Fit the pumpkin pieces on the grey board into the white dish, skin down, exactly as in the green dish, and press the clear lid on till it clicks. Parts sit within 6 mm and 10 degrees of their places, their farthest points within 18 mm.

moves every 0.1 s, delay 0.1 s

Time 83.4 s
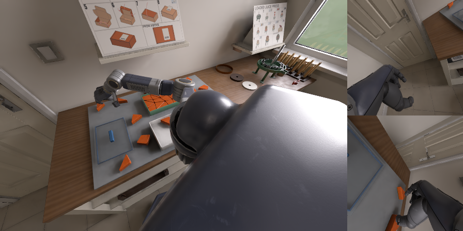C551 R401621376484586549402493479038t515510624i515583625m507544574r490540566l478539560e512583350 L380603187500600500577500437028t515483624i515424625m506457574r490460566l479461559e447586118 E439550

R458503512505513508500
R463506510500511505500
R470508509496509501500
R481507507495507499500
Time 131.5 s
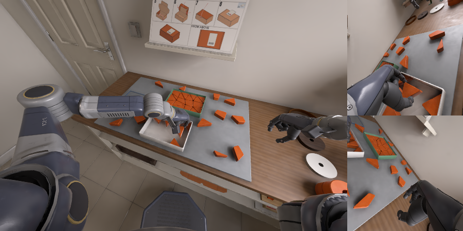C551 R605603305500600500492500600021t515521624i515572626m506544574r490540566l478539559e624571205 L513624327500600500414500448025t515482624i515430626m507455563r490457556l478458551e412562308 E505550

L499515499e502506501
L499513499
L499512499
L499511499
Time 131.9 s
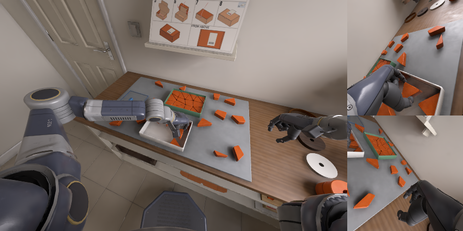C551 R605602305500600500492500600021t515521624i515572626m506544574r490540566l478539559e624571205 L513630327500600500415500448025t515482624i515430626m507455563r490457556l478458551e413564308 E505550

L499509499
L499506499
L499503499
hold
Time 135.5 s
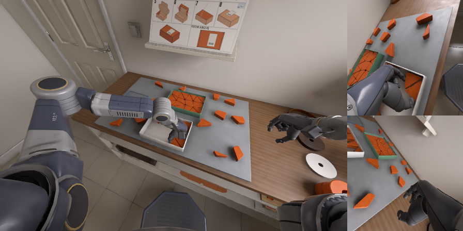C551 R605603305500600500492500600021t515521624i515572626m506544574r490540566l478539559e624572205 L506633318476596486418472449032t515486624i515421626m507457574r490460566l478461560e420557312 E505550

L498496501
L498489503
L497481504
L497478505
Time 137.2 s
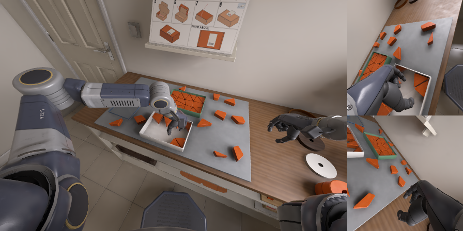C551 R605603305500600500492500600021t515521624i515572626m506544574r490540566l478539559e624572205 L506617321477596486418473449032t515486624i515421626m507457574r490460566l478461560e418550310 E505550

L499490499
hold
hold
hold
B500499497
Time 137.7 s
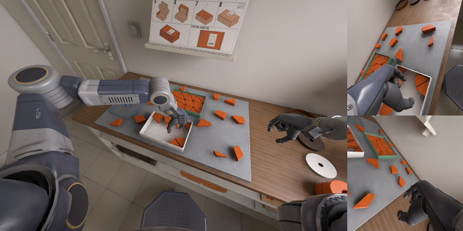C551 R605603305500600500492500600021t515521624i515572626m506544574r490540566l478539559e624572205 L506615321476596486418472449032t515486624i515421626m507457574r490460566l478461560e418549310 E505550

B500496488
L499499499 B500493474
R501500498 B500489460
B499485449
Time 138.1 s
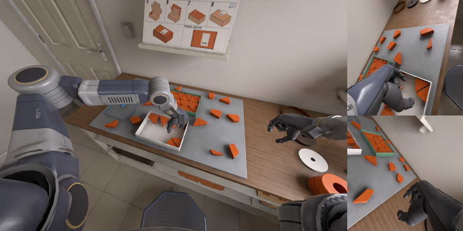C551 R605603304500600500492500600021t515521624i515572626m506544574r490540566l478539559e625572205 L506615321477596485418473449032t515486624i515421626m507457574r490460566l478461560e419549310 E505550

B499482440
B499480433
B499479429
B498479427
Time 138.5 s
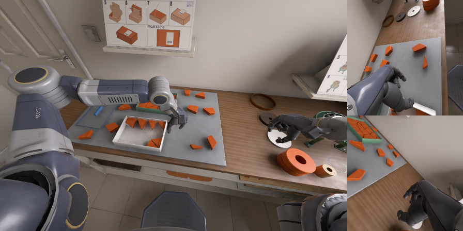C551 R605603304500600500492500600021t515521624i515572626m506544574r490540566l478539559e624572205 L506615320476596486418472450032t515486624i515421626m507457574r490460566l478461560e418549310 E505550

B498479427
B498480430
B499482437
B499484445
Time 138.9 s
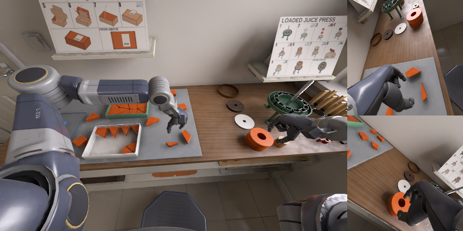C551 R605603304500600500492500600021t515521624i515572626m506544574r490540566l478539559e624572205 L505615321476596486418472450032t515486624i515421626m507457574r490460566l478461560e417549310 E505550

B500487455
B500491467
B500495481
hold
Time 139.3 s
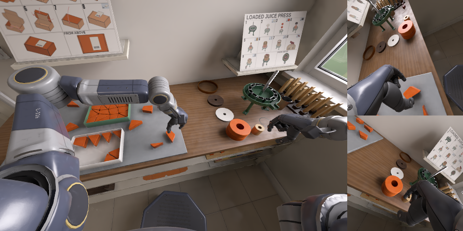C551 R604603305500600500492500600021t515521624i515572626m506544574r490540566l478539559e623572205 L505615321476596486418472449032t515486624i515421626m507457574r490460566l478461560e417549310 E505550

hold
hold
hold
hold
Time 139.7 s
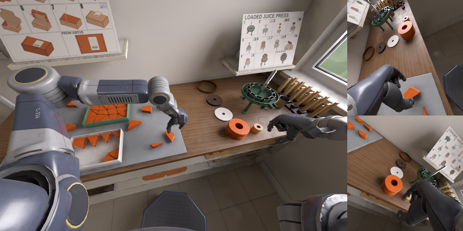C551 R605603304500600500492500600021t515521624i515572626m506544574r490540566l478539559e625572205 L506615321477596486418472449032t515486624i515421626m507457574r490460566l478461560e418549310 E505550

hold
hold
hold
hold
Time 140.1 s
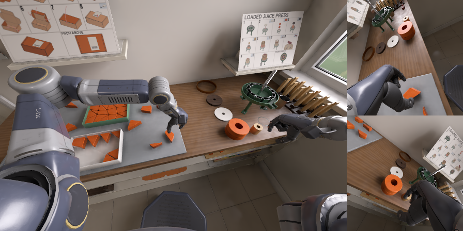C551 R605603304500600500492500600021t515521624i515572626m506544574r490540566l478539559e624572205 L506615321476596486418472449032t515486624i515421626m507457574r490460566l478461560e418549310 E505550

E511500
E537500
E570500
E602500
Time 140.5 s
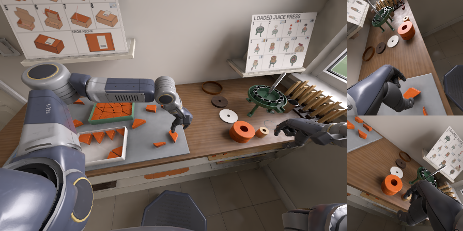C551 R614603291500600500505500600021t515521624i515572626m506544574r490540566l478539559e620572189 L518615319475596489412472460032t515486624i515421626m507457574r490460566l478461560e429549320 E512550

E622500
E626500
E614500
E588500
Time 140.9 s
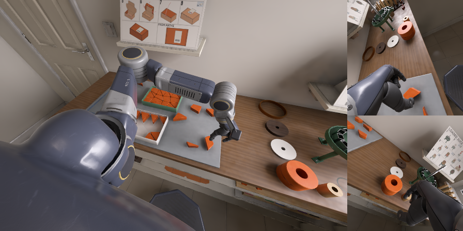C551 R631603226500600500554500584021t515521624i515572626m506544574r490540566l478539559e586572135 L562615299473596503404472509032t515486624i515421626m507457574r490460566l478461560e486549344 E542550

E553500
hold
hold
hold
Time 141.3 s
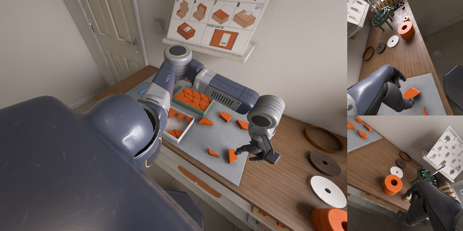C550 R629603203500600500569500573021t515521624i515572626m506544574r490540566l478539559e568572122 L574615287473596508408472527032t515486624i515421626m507457574r490460566l478461560e507549345 E553550

hold
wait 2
L502500507499498499500t500505500i500495500
L506501517498495498500t500513500i500487500
L512503530497491496500t500514500i500486500
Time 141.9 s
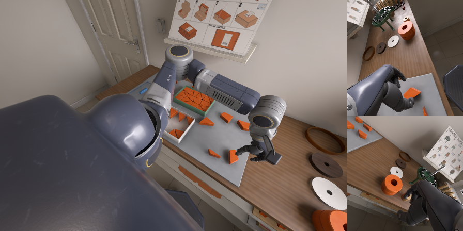C550 R629603203500600500569500573021t515521624i515572626m506544574r490540566l478539559e568572122 L575615289474596506407473525036t515488624i515418626m507457574r490460566l478461560e506550346 E553550

L516504540497488495500e484510506
L519505547497487494500e483511506
L520505549497486493500e484511505
L520505549497486493500e487513504
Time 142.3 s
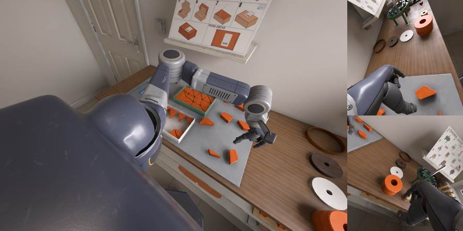C550 R629603203500600500569500573021t515521624i515572626m506544574r490540566l478539559e568572122 L584617307481598497402481509054t515500624i515406626m507457574r490460566l478461560e498555349 E553550

L520505549497486493500e490515503
L521504549497486492500e493514502
L521504549498486492500e499512500
L520504549499486492500e500510500
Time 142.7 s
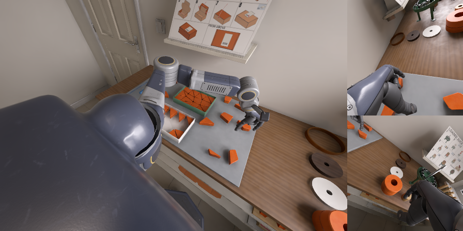C550 R629603203500600500569500573021t515521624i515572626m506544574r490540566l478539559e568572121 L593619325491599490401490491054t515501624i515406626m507457574r490460566l478461560e496560350 E553550

L520504548500487492500
L519502546501487490500
L519500544503487488500
L518500544505487487500e504507499
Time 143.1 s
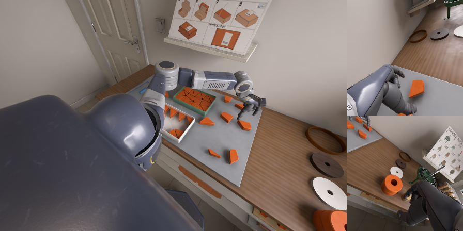C551 R629602203500600500569500573021t515521624i515572626m506544574r490540566l478539559e568571121 L604621349508599489405505469054t515501624i515406626m507457574r490460566l478461560e496566349 E553550

L518500543505488488500
L518501542505489489500
L518503539503489491500
L515506533498490496500
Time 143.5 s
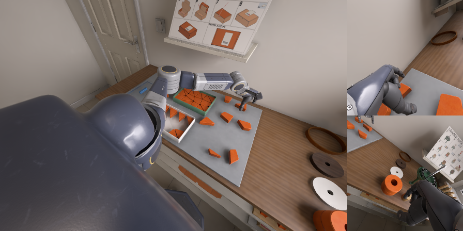C551 R629602203500600500569500573021t515521624i515572626m506544574r490540566l478539559e568571121 L613621368526597498414522453054t515501624i515406626m507457574r490460566l478461560e500570348 E553550

L512509527494492500500
L509508518494495502500e524504490
L505506510495497502500e519501492
hold
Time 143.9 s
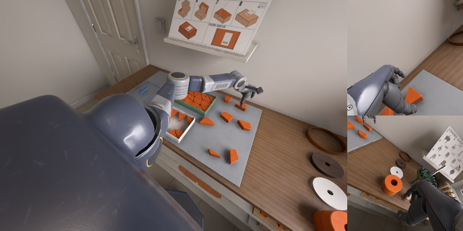C551 R629603202500600500569500573021t515521624i515572626m506544574r490540566l478539559e568572121 L618625378526596494419519444054t515501624i515406626m507457574r490460566l478461560e508573345 E553550

L499500500
hold
hold
hold
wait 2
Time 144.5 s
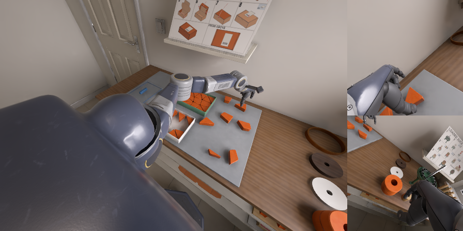C551 R629603202500600500569500573021t515521624i515572626m506544574r490540566l478539559e568572121 L619626379525596493420517442054t515501624i515406626m507457574r490460566l478461560e510573344 E553550

L499503500498500502500t500495500i500504500
L499508501495500504500
L500513500492500505500t500495500
L500515500491500506500t500495500i500503500
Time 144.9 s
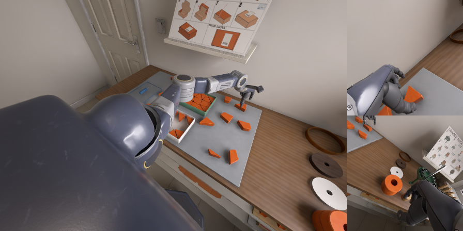C551 R629603202500600500569500573021t515521624i515572626m506544574r490540566l478539559e568572121 L619629379520597486419509442048t515496624i515410626m507457574r490460566l478461560e515575341 E553550

L500514499493501505500t500495500i500504500
L499512499496500503500t500495500
L498509499t500496500i500504500
L498505499500500500500t500496500i500504500
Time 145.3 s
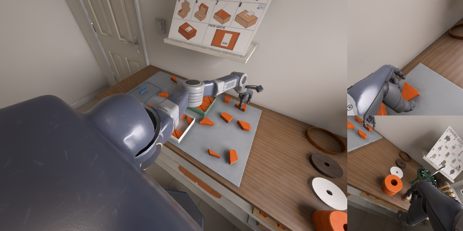C551 R629603202500600500569500573021t515521624i515572626m506544574r490540566l478539559e567572121 L619635379515597479419500441040t515490624i515414626m507457574r490460566l478461560e521576337 E553550

Lt500496500i500504500
Lt500496500i500504500
Li500504500
Lt500497500i500504500
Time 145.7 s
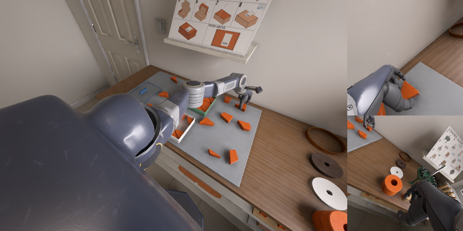C551 R629603202500600500569500573021t515521624i515572626m506544574r490540566l478539559e568572121 L619636379515597479419500442034t515486624i515419626m507457574r490460566l478461560e522577337 E553550

Lt500497500i500505500
Lt500496500i500505500
Lt500499500i500502500
Lt500494499i500506499m500500499r500500498l501499499
Lt501489498i501510498m500500497r500500497l501500497
Lt501488498i501511498l501500497
L498495499t501487498i501512498m500500497r500500497l501500497
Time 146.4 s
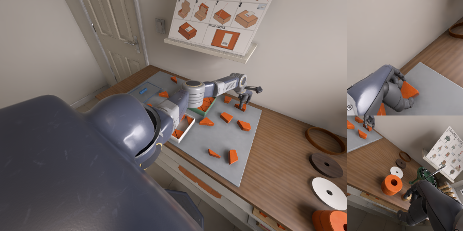C551 R629603202500600500569500573021t515521624i515572626m506544574r490540566l478539559e568572121 L619636379515597479419500442030t515485624i515422625m507457573r490460564l479461558e522577337 E553550

L498489499501500499500t501488499m500500497r500500497l501500497
L498483500504500497500m500500497r500500497
L498479499507500495500m500500497r500500497l500500498
L497478498510500493500e474491515
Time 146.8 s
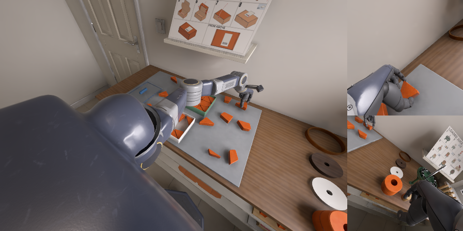C551 R629603202500600500569500573021t515521624i515572626m506544574r490540566l478539559e567572121 L619631379518597483419505442030t515484624i515423625m507456568r491460560l480461554e516575341 E553550

L496479497511500492500m500500497r500499497l500499498e474490514
L497483498510500493500e481492509
L498488498507500494500m500500497e490495506
L499494498m500499498r499499499l500499499
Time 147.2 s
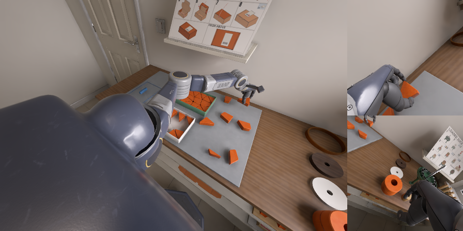C551 R629603202500600500569500573021t515521624i515572626m506544574r490540566l478539559e568572121 L619622379529596498420522444030t515484624i515423625m507456565r491460558l479460552e507571346 E553550

hold
hold
Lm500499499r500499499l500499499
L498499499
L493498499502502499500
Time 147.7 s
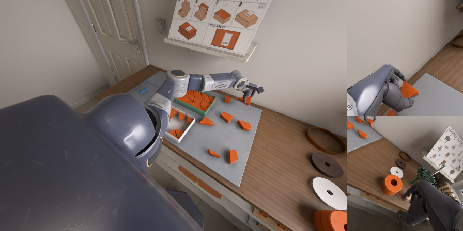C551 R629603202500600500569500573021t515521624i515572626m506544574r490540566l478539559e568572121 L619621378530595499421524444030t515484624i515423625m507455563r490458556l478458551e506570346 E553550

L486498498503504498500t500488498r500498499
L473498495503507498500
L461498493502510499500e458506508
L452499493499513501500e453509505
